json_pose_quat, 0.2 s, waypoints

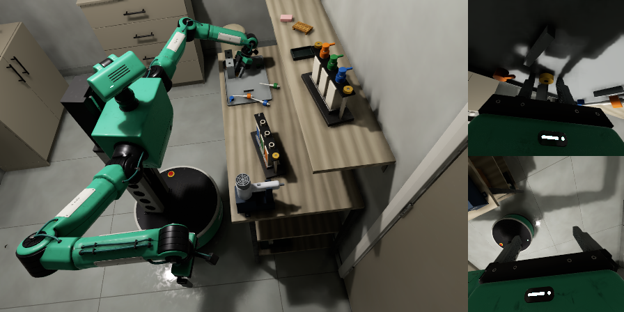R 403 -564 331, 0 0 -100, 0 -100 0, 110. L 383 655 21, -42 -33 -85, 62 -78 0, 44. Base. Camera 650 -773 1250, -15 55 -82, 99 11 -10
{"right": {"position": [0.403, -0.564, 0.331], "rotation": [0.000, -1.000, 0.000, 0.001], "gripper": 0.110}, "left": {"position": [0.383, 0.655, 0.021], "rotation": [0.090, 0.907, 0.317, -0.261], "gripper": 0.044}, "base": [0.000, 0.000, 0.000]}

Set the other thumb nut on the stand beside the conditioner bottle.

{"right": {"rotation": [0.001, -1.000, 0.000, 0.000]}, "left": {"position": [0.384, 0.655, 0.021], "gripper": 0.005}}
